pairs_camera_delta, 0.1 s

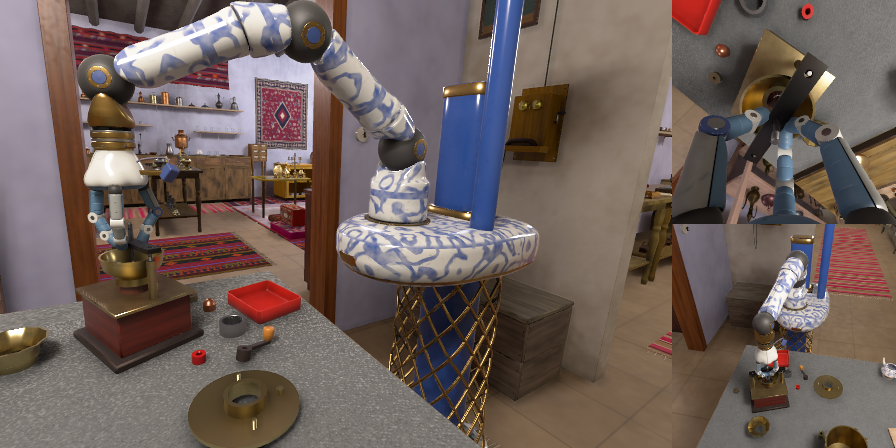R -353 28 594, -2 98 21, -59 16 -79, 13, tips 0 -27 146, 4 6 146, -8 6 144. Base. Camera 1140, 4 -98 -22

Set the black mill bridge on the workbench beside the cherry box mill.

position x=+1 y=-23 z=-5 grip=-13 thumb thumb_x=+0 thumb_y=+14 thumb_z=-5 index index_x=-11 index_y=-12 index_z=-9 middle middle_x=+9 middle_y=-8 middle_z=-6 | base forward=+0 left=+0 turn_left=+0.0
